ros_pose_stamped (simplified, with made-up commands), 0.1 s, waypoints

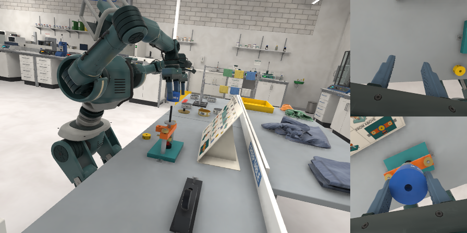R 370 -17 280, 18 -4 -98, -19 -98 1, 55. L 336 329 234, 16 -5 -99, -25 -97 0, 48. Base. Camera 571 -902 448, -19 94 -28, 97 23 11
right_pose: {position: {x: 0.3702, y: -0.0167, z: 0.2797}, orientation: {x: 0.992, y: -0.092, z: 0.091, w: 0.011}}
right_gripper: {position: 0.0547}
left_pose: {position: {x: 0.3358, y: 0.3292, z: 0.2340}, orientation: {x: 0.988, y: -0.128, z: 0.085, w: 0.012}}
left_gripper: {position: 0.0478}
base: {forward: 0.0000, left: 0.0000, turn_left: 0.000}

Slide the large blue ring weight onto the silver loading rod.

right_pose: {position: {x: 0.3646, y: -0.0070, z: 0.2687}, orientation: {x: 0.991, y: -0.096, z: 0.089, w: 0.007}}
right_gripper: {position: 0.0425}
left_pose: {position: {x: 0.3360, y: 0.3285, z: 0.2341}, orientation: {x: 0.988, y: -0.127, z: 0.091, w: 0.013}}
base: {forward: -0.0004, left: 0.0000, turn_left: 0.000}
